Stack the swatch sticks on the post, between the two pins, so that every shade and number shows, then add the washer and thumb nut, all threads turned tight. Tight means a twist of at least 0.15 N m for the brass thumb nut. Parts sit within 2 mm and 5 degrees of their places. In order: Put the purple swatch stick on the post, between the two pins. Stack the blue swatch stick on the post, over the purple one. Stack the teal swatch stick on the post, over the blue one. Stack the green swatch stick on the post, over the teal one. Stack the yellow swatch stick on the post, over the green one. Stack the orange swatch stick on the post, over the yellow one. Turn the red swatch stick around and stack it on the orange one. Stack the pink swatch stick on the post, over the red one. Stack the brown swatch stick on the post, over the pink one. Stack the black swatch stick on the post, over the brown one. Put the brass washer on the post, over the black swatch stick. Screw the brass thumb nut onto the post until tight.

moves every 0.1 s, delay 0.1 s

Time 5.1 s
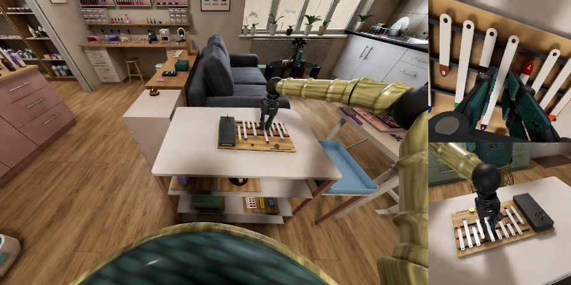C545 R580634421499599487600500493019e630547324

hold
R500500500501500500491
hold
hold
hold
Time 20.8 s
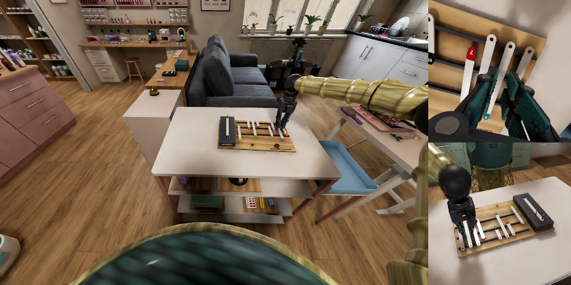C545 R602630422499599488600500493017e638546317

R499503495
R498506491
R499507493
R499507498500501500500
R499506500
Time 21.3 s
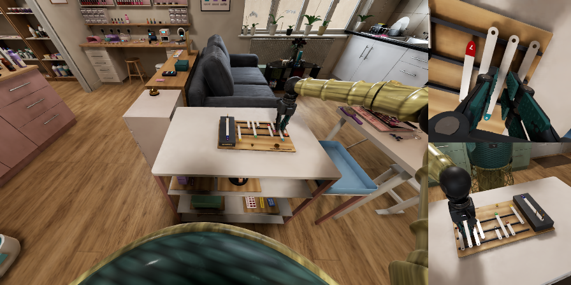C545 R602633419499599488600500492017e640547316

R500503500
hold
R499500499500500500493
R499500500
hold
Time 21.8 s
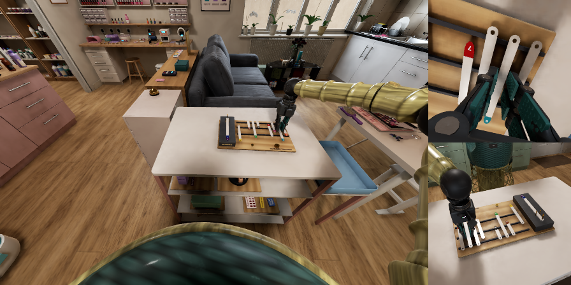C545 R602634419499599488600500492014e640547316

hold
R499498500500500500493
R497489500
R492481500e498493500
R477480500e493492504
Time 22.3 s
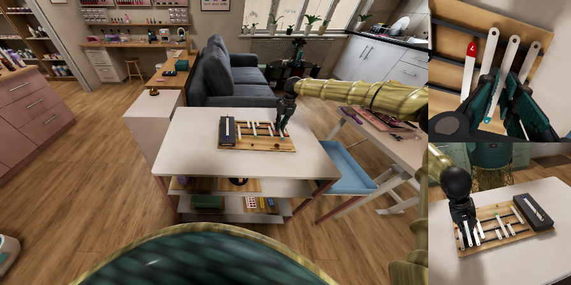C545 R600630419499599488600500492013e639545316

R462485501e485491510
R453488501e480490513
R450490501e479493514
R449490501500499500500e477494515
R449491501e476494515
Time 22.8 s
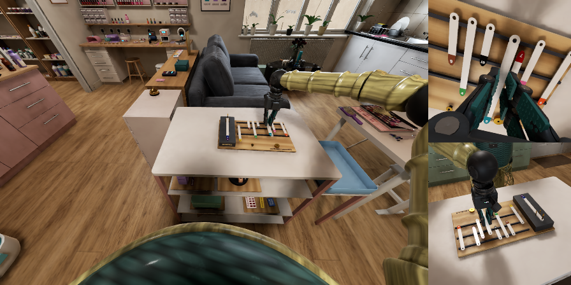C545 R576623420499599488600500493013e629541322

R449491501e474493515
R449490501e473493515
R449491501e472495515
R449491501e472496514
R450491501e470496514
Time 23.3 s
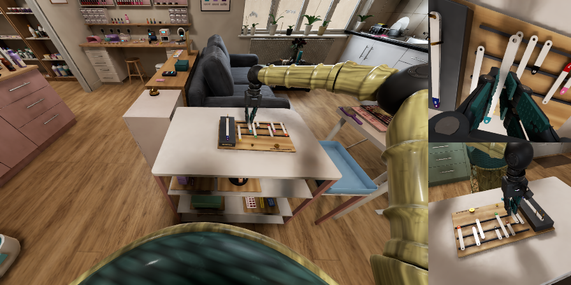C545 R548619421499599488600500493013e614537330

R452491501e469496514
R455494501e471497512
R460498501e474500511
R470503501e480503509
R481507501e487504506
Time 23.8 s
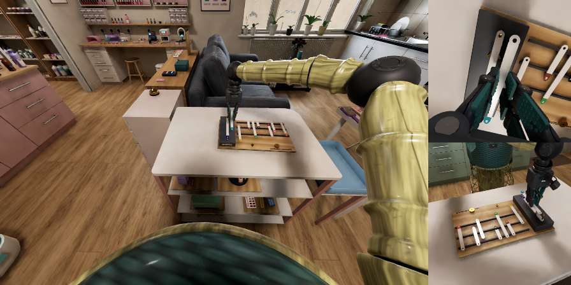C545 R526616422499599488600500493013e599537337

R490505500e493503504
hold
hold
hold
hold
R500500500
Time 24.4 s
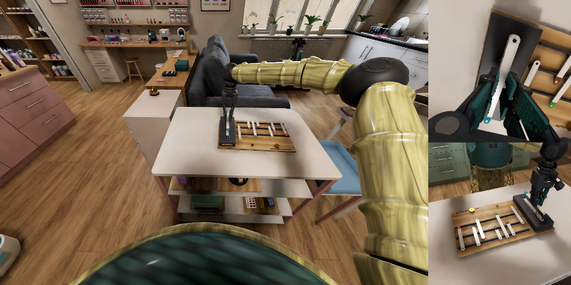C545 R523618422499599488600500493013e598537338

hold
R501500500
hold
R500500500
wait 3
R500501499
R500503499
R500503499
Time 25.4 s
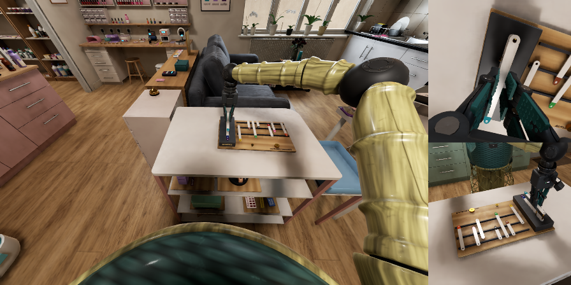C545 R523618422499599488600500493013e598538338

R500503500
R500504500
R500505500
R500505500
R500505500
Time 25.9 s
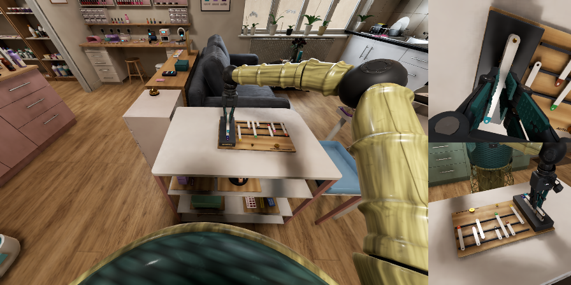C545 R523621422499599488600500493013e598539338

R500505499
R500505499
R500505500
R500505500
R500506500
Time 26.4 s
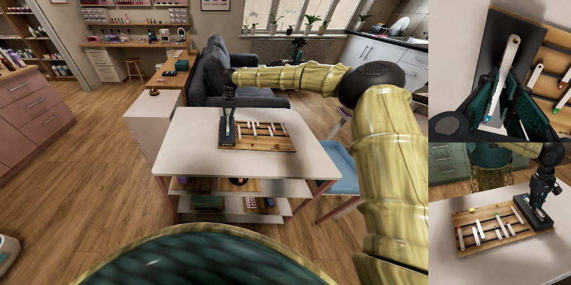C545 R523623422499599488600500493013e598540338

R500506500
R500505500
R500504500
R500503499
hold
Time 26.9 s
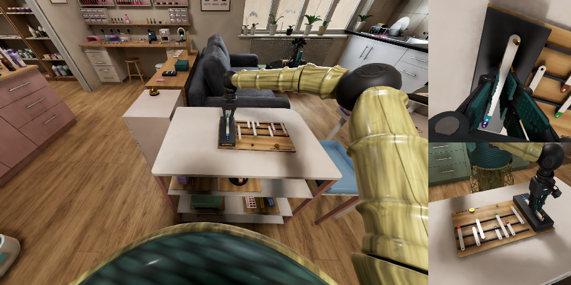C545 R523626422499599488600500493013e598541339

R500501500
hold
hold
hold
R500500500500500499510
R500500500500500499504
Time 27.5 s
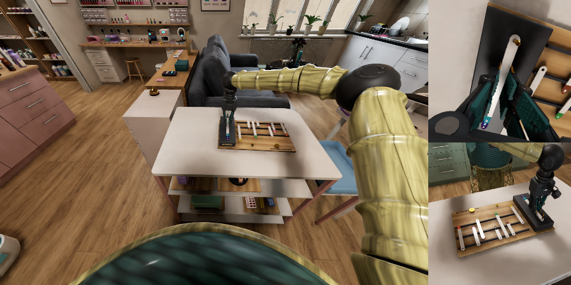C545 R523627422499599487600500493018e597541339

R500494500
R500482500e503494497
R508479500
R522488501
R536498503
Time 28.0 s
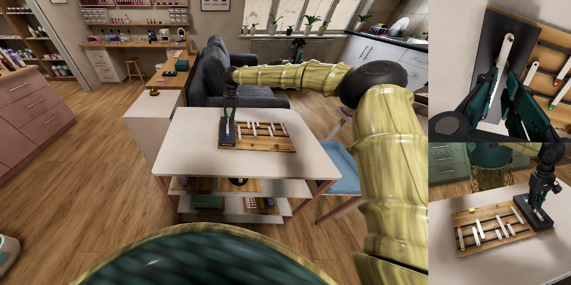C545 R528620422500599488600499493017e601538337

R545504504e528504489
R550506504e530507489
R551508504e529507488
R550508504e526506489
R546510504500500500500e523507490
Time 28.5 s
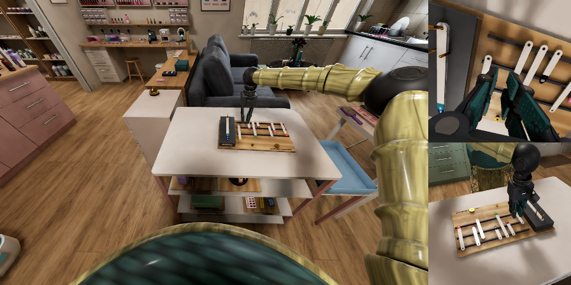C545 R554624424499599488600500493017e616541331

R537513503e518509493
R520517501
R507515500
R501507500
hold
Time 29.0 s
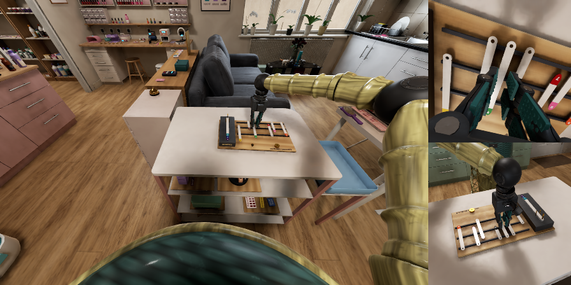C545 R565630425499599488600500493017e621545329

hold
R500503496
R499507492500501500500
R500508493
R500506498
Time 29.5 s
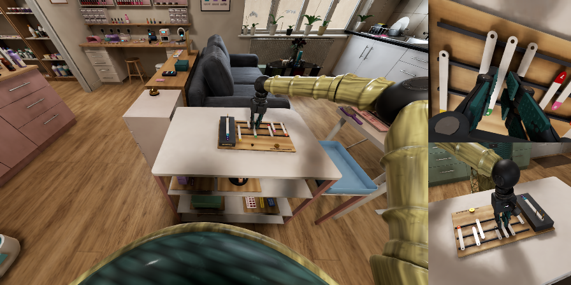C545 R565633423499599488600500492017e622545328

R499505500
R499503500
hold
R500500500
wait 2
R500500500500500500493
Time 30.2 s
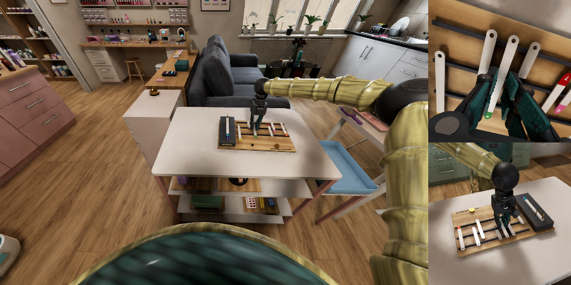C545 R565634423499599488600500492017e622546329

hold
hold
hold
R499494500500500500493
R497485499
R487478499
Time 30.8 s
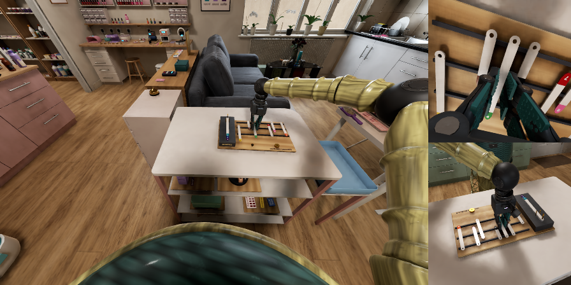C545 R565633422499599488600500492013e622544328

R472477499e488491504
R461479499
R456482498
R453482498
R453483498e473493511
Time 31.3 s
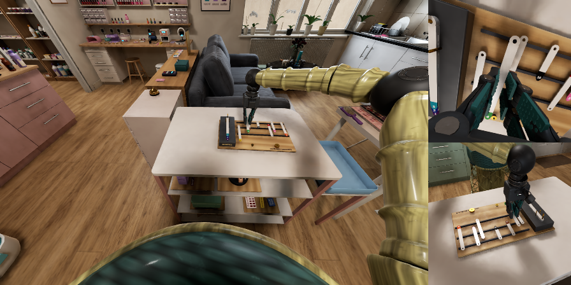C545 R547621422499599488600500492013e611538332

R456486499500499500500e474496510
R460491500e474497510
R467497501e479499508
R476504501e485504507
R486507500e492504504
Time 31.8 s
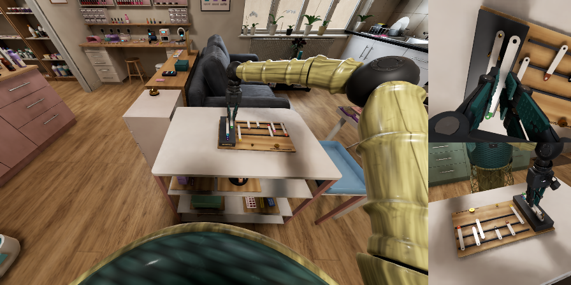C545 R526617422500599488600499493013e599537337

hold
hold
hold
hold
R500501500
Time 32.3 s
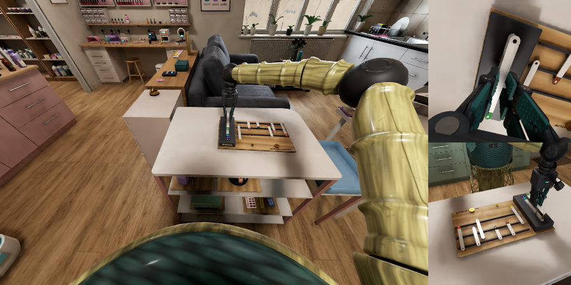C545 R523618422499599488600500493013e598538338

R500502500
R500502501
R500502501
R500503500
R500504499
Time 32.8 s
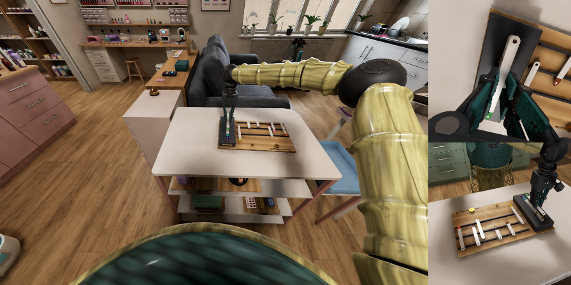C545 R523620422500599488600500493013e598538338

R499505500
R499505500
R500505500
R500504500
R500504499
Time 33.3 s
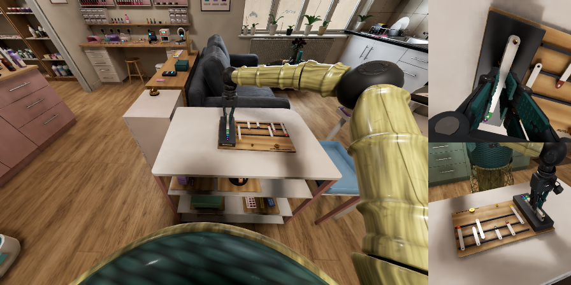C545 R523622422499599488600500493013e597539338

R500505499
R500505500
R500505500
R499504500
R499504500
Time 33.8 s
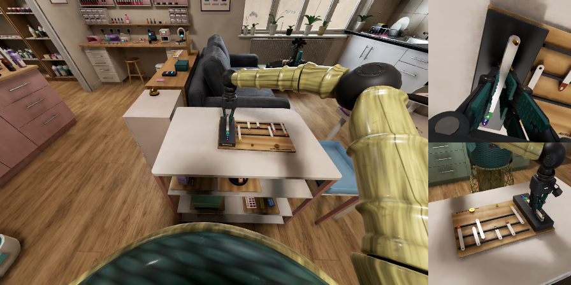C545 R523625422499599488600500493013e597540339

R500504500
R500503500
R500502499
hold
hold
